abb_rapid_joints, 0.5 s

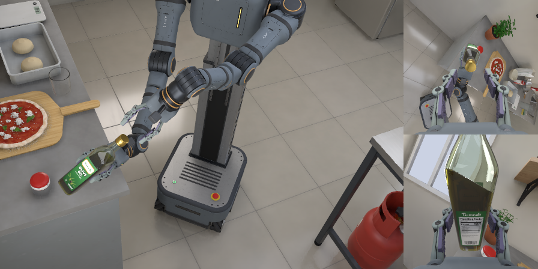R joints 33 -8 41 -152 -42 -62, 767 -204 182, 90 -29 32, -41 -81 42, 61. L joints 71 -18 51 21 -93 -159, 700 -76 357, 29 -55 -78, -12 -83 55, 60. Torso joints 846. Camera 1473 291 1337, -64 -15 -75, -33 94 10
T_ROB_R: MoveAbsJ [33.0,-8.1,41.1,-151.8,-41.8,-62.4], vmax, fine, tool0;
T_ROB_R: g_MoveTo 60.6;
T_ROB_L: MoveAbsJ [70.7,-18.4,50.6,21.0,-93.4,-159.0], vmax, fine, tool0;
T_ROB_L: g_MoveTo 60.4;
Set_torso [845.7];

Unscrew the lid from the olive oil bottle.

T_ROB_R: MoveAbsJ [32.8,-8.1,41.6,-152.0,-41.7,-62.5], vmax, fine, tool0;
T_ROB_R: g_MoveTo 50.8;
T_ROB_L: MoveAbsJ [71.9,-19.9,41.7,20.3,-85.3,-160.7], vmax, fine, tool0;
